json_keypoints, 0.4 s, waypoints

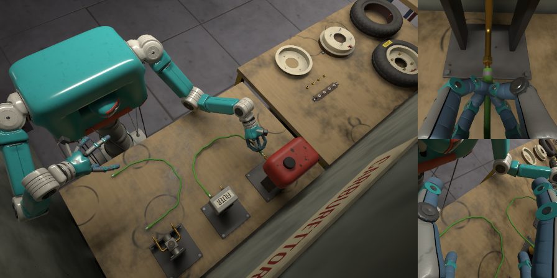R 321 -93 308, -24 79 -56, 97 23 -8, 126, tips 0 -73 123, 72 0 123, 0 72 123, -72 0 123. L 603 471 100, 74 0 -67, 48 -69 54, 2, tips 0 4 117, 6 0 117, 0 -11 121, -12 0 121. Base. Camera 756 -68 1164, -28 32 -90, 61 79 9
{"right": {"points": [349.3, -187.9, 375.6, 250.1, -109.6, 314.2, 391.7, -75.8, 302.3], "thumb": [0.0, -72.5, 123.2], "index": [72.4, 0.0, 123.3], "middle": [0.0, 72.4, 123.3], "ring": [-72.4, 0.0, 123.3]}, "left": {"points": [513.2, 470.6, 180.0, 607.8, 463.2, 105.8, 597.4, 478.3, 94.1], "thumb": [0.0, 3.7, 117.0], "index": [5.7, 0.0, 117.1], "middle": [0.0, -11.4, 121.1], "ring": [-11.7, 0.0, 121.5]}, "base": [0.0, 0.0, 0.000]}

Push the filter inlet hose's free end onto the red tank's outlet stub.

{"right": {"points": [348.8, -187.9, 375.7, 249.7, -109.6, 314.3, 391.3, -75.8, 302.4]}, "left": {"points": [526.7, 470.0, 181.1, 620.9, 463.1, 106.4, 611.3, 477.0, 95.7], "thumb": [0.0, -14.3, 101.6], "index": [-24.7, 0.0, 88.7], "middle": [0.0, 25.4, 84.9], "ring": [25.9, 0.0, 84.6]}}
